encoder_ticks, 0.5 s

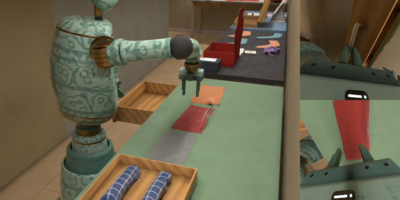R joints 112 38 -112 105 -109 87 -17, 485 -173 928, 0 0 -100, 83 -56 0, 55. L joints -57 60 8 112 -21 14 -42, 261 372 725, 63 -45 -63, 52 -37 77, 12. Torso joints 289. Base. Camera -103 -1591 1512, 24 89 -38, 96 -26 0
3324,2476,768,3243,802,3042,1859,55,1403,2727,2139,3319,1808,2207,1567,12,289,0,0,2048

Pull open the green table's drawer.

3324,2477,768,3246,802,3042,1861,55,1364,2709,2170,3313,1799,2236,1550,0,289,0,0,2048
